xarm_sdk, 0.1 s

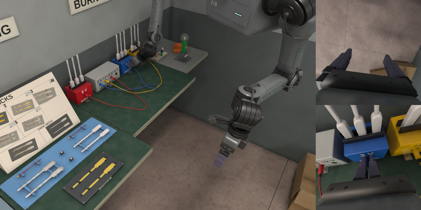R 217 -620 853, 31 -62 -72, -90 -45 0, 11. L 261 298 987, 9 -13 -99, -89 -46 -2, 94. Base. Camera 778 722 1719, -38 -67 -63, -88 48 2
right.set_servo_cartesian([216.6, -619.8, 853.3, -179.8, -44.1, -63.7])
right.set_gripper_position(98)
left.set_servo_cartesian([260.7, 298.2, 987.4, -178.7, -9.1, -63.0])
left.set_gripper_position(850)
base.move(0.0, 0.0, 0.0)

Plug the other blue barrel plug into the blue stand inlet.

right.set_servo_cartesian([214.9, -618.3, 853.3, -179.9, -44.2, -63.6])
right.set_gripper_position(0)
left.set_servo_cartesian([260.5, 298.5, 987.3, -178.7, -9.1, -63.0])
base.move(-0.1, 0.2, 0.0)
